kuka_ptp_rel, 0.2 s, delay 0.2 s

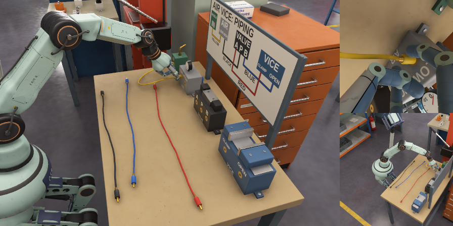R joints -25 30 76 -32 37 46, 652 236 52, 54 -2 -84, 84 -2 54, 36, tips 0 28 100, 21 13 146, -22 13 147. Torso joints 106. Base. Camera 342 -771 711, 22 73 -64, 96 -28 1

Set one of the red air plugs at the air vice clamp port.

PTP_REL {A1 1.23, A2 -3.31, A3 2.88, A4 -0.02, A5 0.62, A6 0.83}
GRIP(35.6)
SET_thumb({thumb_x 0.0, thumb_y 0.0, thumb_z 1.2})
